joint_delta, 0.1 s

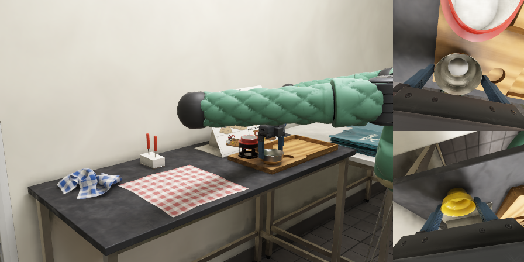R joints 82 48 -93 71 -64 69 -74, 934 -358 35, 0 48 -88, -100 0 0, 72. L joints 85 40 -96 122 81 -84 83, 618 71 64, 0 0 -100, 0 -100 0, 110. Torso joints 676. Base. Camera -408 1362 583, 73 -63 -25, -66 -75 -1

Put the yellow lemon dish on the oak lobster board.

R500500500500500500500486 L509501509503513492500500
